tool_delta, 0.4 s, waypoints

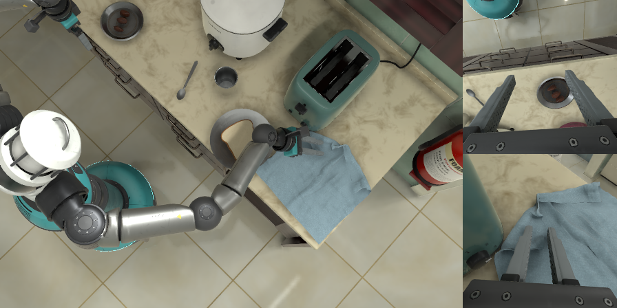R 278 1363 297, 79 62 -1, 1 -4 -100, 23. L -427 1199 587, 0 100 0, -69 0 72, 80. Camera 2188, 1 98 20, 100 -1 0

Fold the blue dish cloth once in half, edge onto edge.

R493499505500500500500 L500500500
